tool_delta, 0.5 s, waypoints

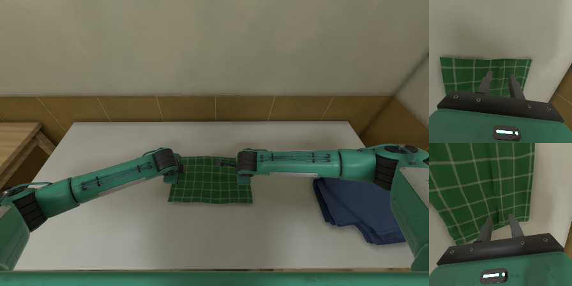R 108 698 430, 0 93 37, 0 -37 93, 37. L -160 697 436, 1 93 37, 5 -37 93, 37. Base. Head 0 49. Camera 1545, 0 75 66, 100 0 0

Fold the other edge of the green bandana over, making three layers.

R484462456523500500500 L504464457523500499500 B500500500 E500500
